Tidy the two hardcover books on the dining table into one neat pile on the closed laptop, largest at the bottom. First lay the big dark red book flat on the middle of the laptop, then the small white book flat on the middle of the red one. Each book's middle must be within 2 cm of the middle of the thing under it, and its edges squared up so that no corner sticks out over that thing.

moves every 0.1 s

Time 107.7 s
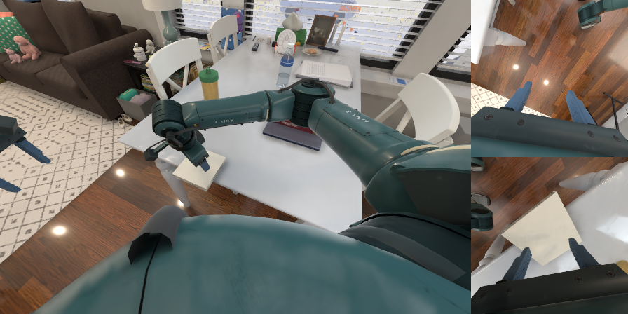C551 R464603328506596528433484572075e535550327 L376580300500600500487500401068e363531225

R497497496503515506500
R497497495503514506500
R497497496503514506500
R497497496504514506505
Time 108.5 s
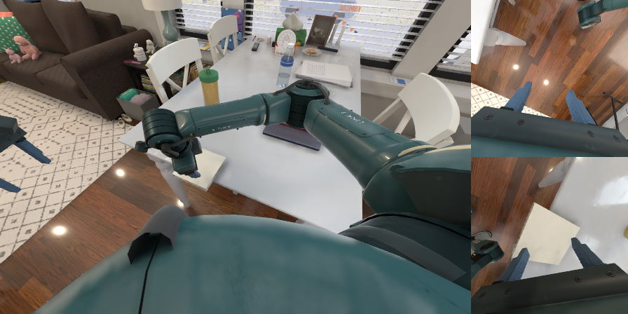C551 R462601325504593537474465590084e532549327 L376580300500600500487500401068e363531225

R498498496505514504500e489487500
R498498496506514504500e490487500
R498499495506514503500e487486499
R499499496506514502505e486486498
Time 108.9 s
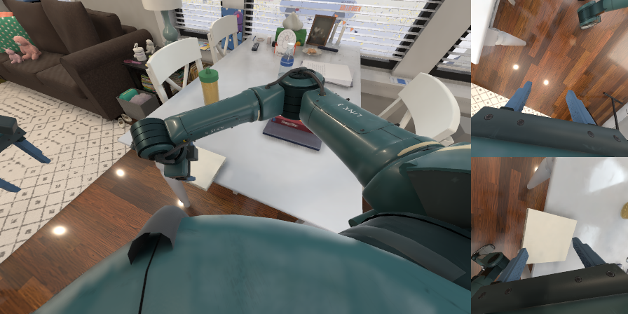C551 R461600323508590544496456590088e527543327 L376580300500600500487500401068e363531225

R499499496506514502500e485486497
R498499496507513502500e484487496
R498500496507513502500e481488494
R498501495508513501504e480488493
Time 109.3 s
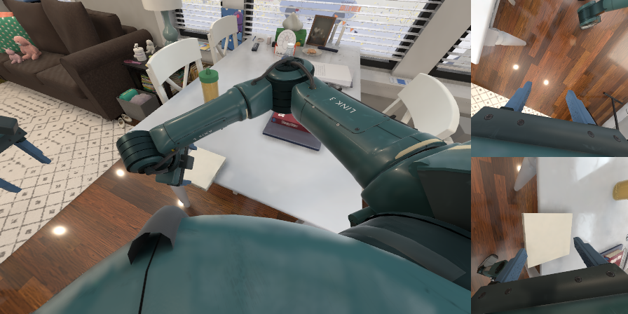C551 R461600321515585551516447584093e520538325 L376580300500600500487500401068e363531225

R499502495509512500500e477487491
R499504495510512499500e474490489
R498508494511510497500e470494485
R498512494512507496500e469497482
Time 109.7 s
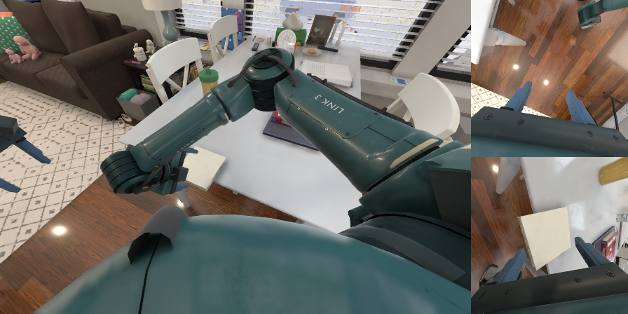C551 R460602319526576560529435570097e508534319 L376580300500600500487500401068e363531225

R499512495511504496500e473502483
R499510497509501496500
R499506498
hold
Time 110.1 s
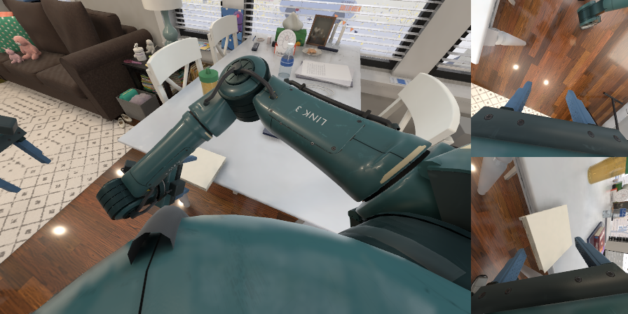C551 R460606317531566568527425560097e500535314 L376580300500600500487500401068e363531225

R500500500500500500500
hold
R500501500
R501504501
R503509503
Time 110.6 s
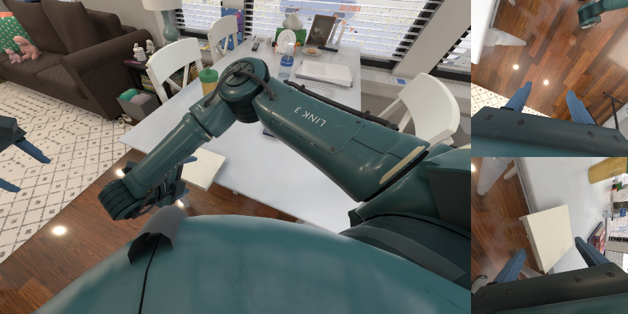C551 R460608318531566568527425560097e500535314 L376580300500600500487500401068e363531225

R506515510
R509519518
R510520521
R509518519
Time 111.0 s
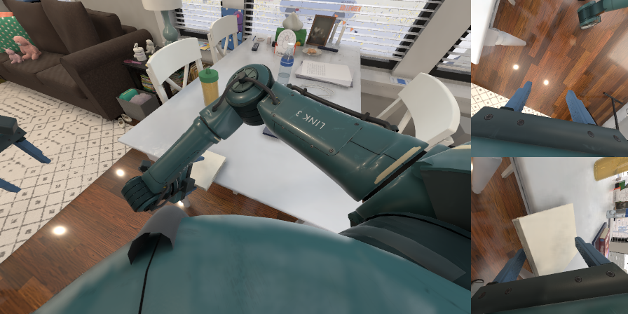C551 R463616325532566568527425560097e503539316 L376580300500600500487500401068e363531225

hold
R500499501500499500486
R498492497
R498489496500500500474
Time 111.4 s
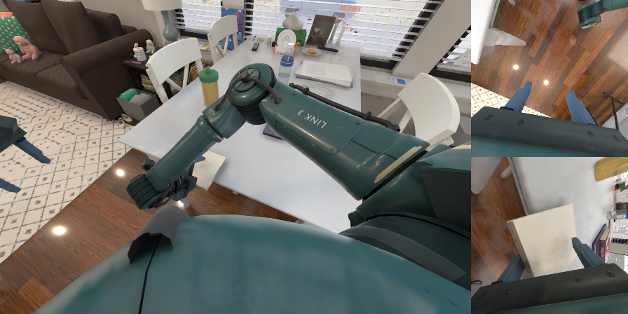C551 R464615326531566569527425560081e504539317 L376580300500600500487500401068e363531225

R499487497
R499485498500500500478
R500482501
R501481503500500500482
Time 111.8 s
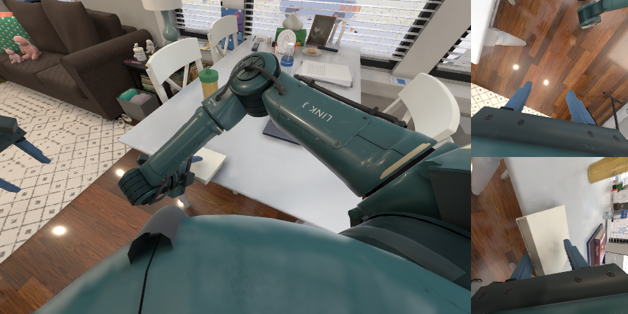C551 R464608326531566569527425560051e505535317 L376580300500600500487500401068e363531225

R503479506
R504479508500500500482
R504482508
R503488507
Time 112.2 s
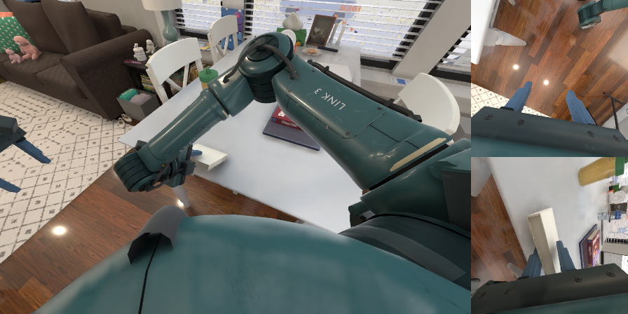C551 R465600329531566569527425560028e508528319 L376580300500600500487500401068e363531225

R502494504
hold
R500499500
R499499500500500500472
hold
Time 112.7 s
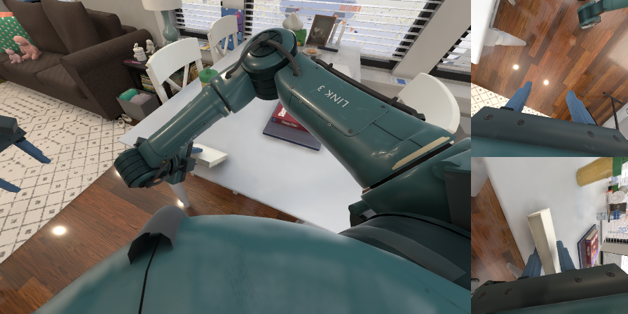C551 R465599329531566568527425560026e509527320 L376580300500600500487500401068e363531225

R500500500
R500501500500500500500
hold
hold
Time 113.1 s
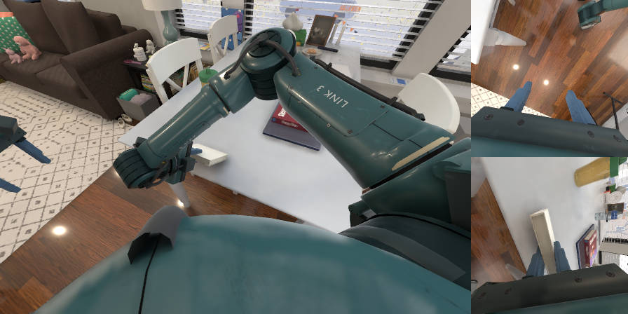C551 R465598330531565570527424559019e509527320 L376580300500600500487500401068e363531225

R500493499e501488499
R500482499e500478497
R500465500e502464494
R500453500e504456491
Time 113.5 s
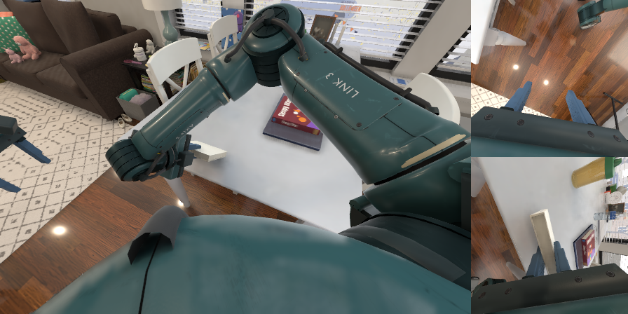C551 R465590329531566568527425560019e510518318 L376580300500600500487500401068e363531225

R501449501500499499500e508454489
R503453502499498498500e510459489
R506468503498497496500e512473494
R508483505497495495500e512487499
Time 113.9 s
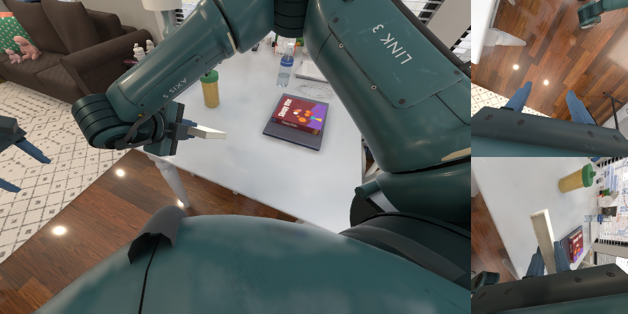C551 R467572330531567568523426563019e514501315 L376580300500600500487500401068e363531225

R509493507497495495500
R509496507498495495500
R509498506498494494500
R509499506498494494500
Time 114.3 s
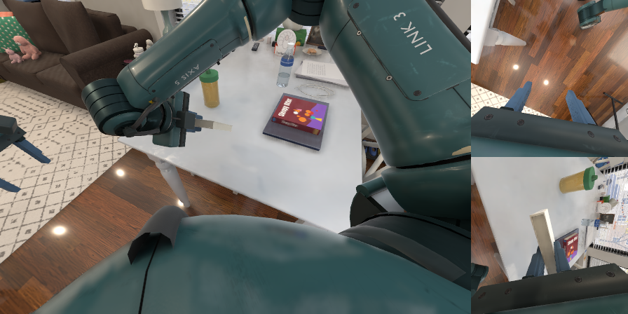C551 R471569333531567567511427568019e519499316 L376580300500600500487500401068e363531225

R509499506498495494500
R509499506498495494500
R509500507498495494500
R509500507499494493500
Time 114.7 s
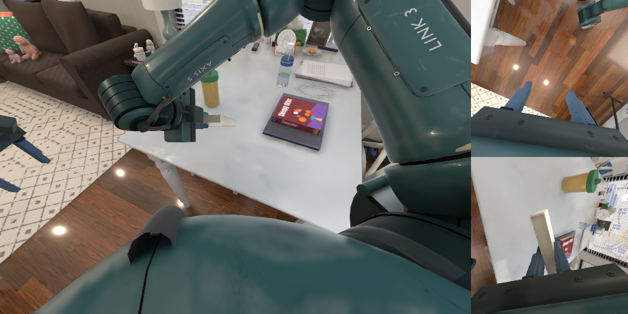C551 R475569336531567567499429571019e523498317 L376580300500600500487500401068e363531225

R509500507499494493500
R510500506498494494500
R511500507497494494500
R512500508496494493500
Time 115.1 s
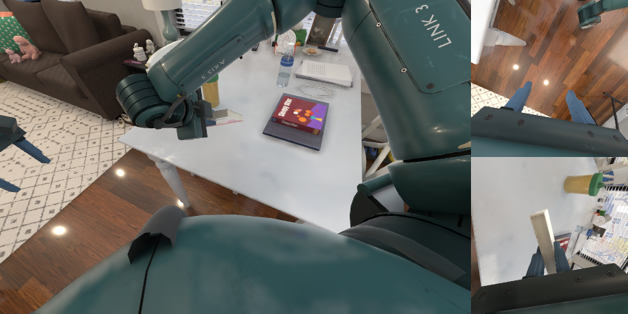C551 R479569339531566568485432572019e527497318 L376580300500600500487500401068e363531225

R512499508496493493500
R512499508497493493500
R512500508497493492500
R511500508497493491500
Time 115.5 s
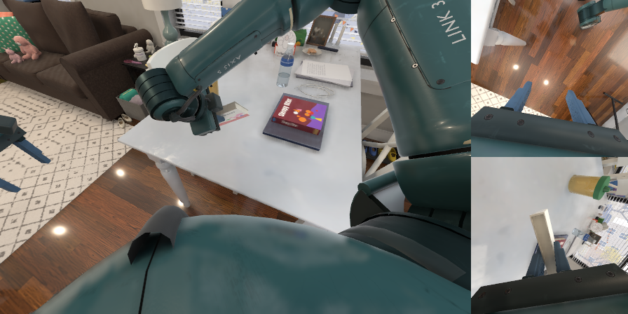C551 R485570343532567568470439574019e532497319 L376580300500600500487500401068e363531225

R512499509498493492500
R512499509498492492500e513501503
R513500509497491491500
R514501509496492491500
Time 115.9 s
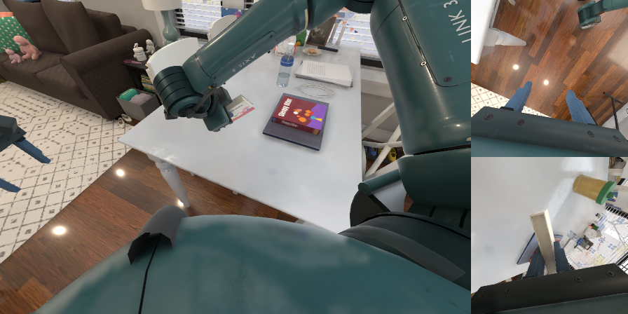C551 R490570347532565569454448571019e538497320 L376580300500600500487500401068e363531225

R515500510495491490500
R516499511495491490500
R516499512496491490500
R516500511496490489500
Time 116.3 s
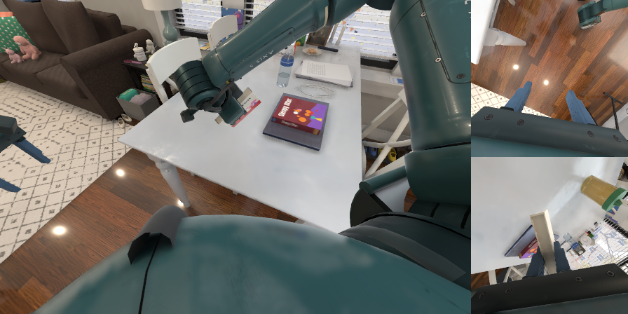C551 R497570352532566568437461567019e545496320 L376580300500600500487500401068e363531225

R517500511496490489500
R517500512496490489500
R518500512495489489500e519503501
R518500512494489488500e523509503
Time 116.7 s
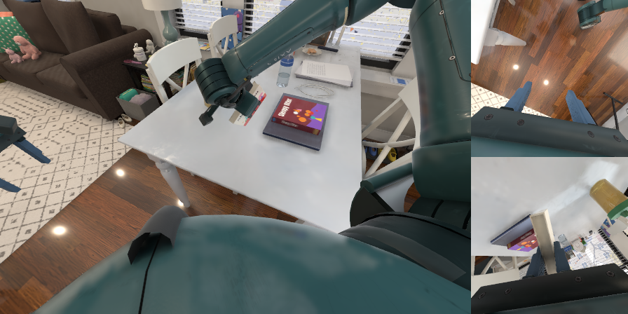C551 R505570357532565569421478558019e552496320 L376580300500600500487500401068e363531225

R519500513495489488500e524512503
R519500514496489488500e523511502
R519500513495489487500e520507500
R519500513495489487500e520506499
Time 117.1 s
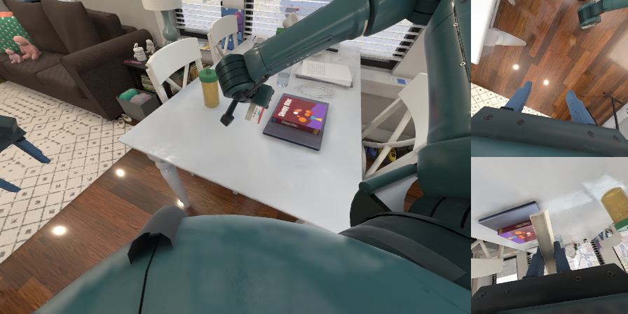C551 R513571363532565569410498544019e562500321 L376580300500600500487500401068e363531225

R519499513495489488500e522509499
R519500513494489488500e523513499
R519500513495489487500e521512498
R519500513495489487500e520511497
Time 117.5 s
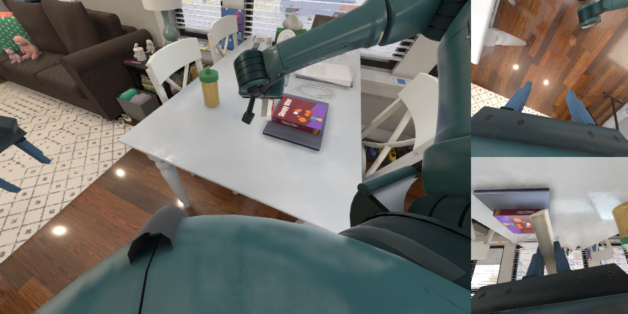C551 R521571369533565569406519527019e572505320 L376580299500600500487500401068e363531225

R518499513495489488500e519512497
R518499512495490489500e519511496
R517500511495490489500e516506495
R516500511495490489500e513507496
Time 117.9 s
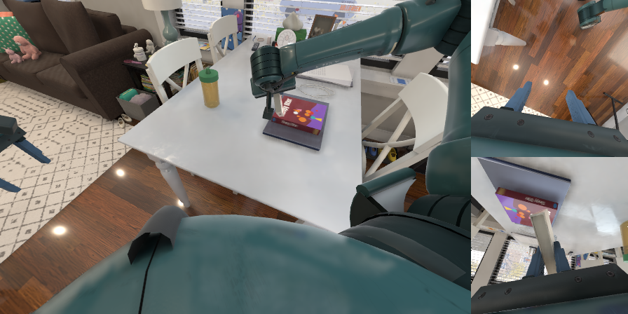C551 R529571375533565569407537509019e580510318 L376580300500600500487500401068e363531225

R516499512496490489500e514509496
R516500511496491490500e513507495
R516500511496491490500
R515500510496491489500e510506496
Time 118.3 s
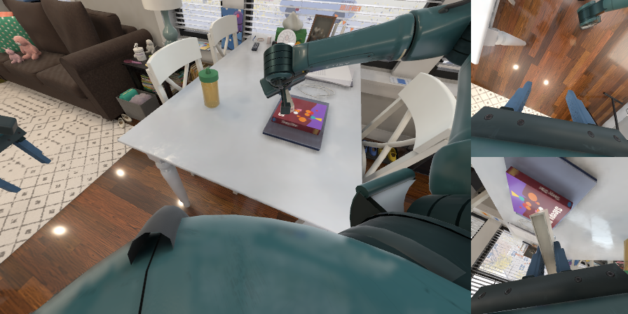C551 R536571380533565569414551493019e585512316 L376580299500600500487500401068e363531225

R514499509496492490500e511508496
R513500509496492492500
R512500508496493493500
R512499508496493492500
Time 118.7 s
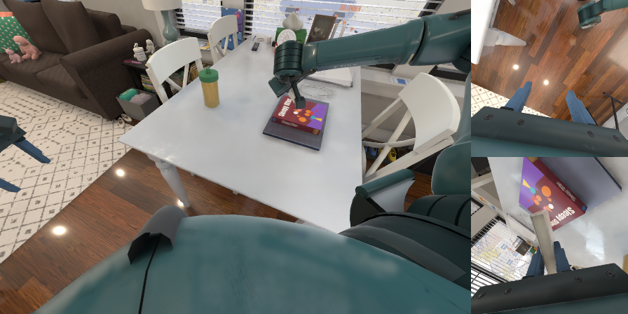C551 R542571384533565569423561479019e589515314 L376580300500600500487500401068e363531225

R512499508496493492500
R512500508497493492500
R512500508498493492500
R511499508498494493500
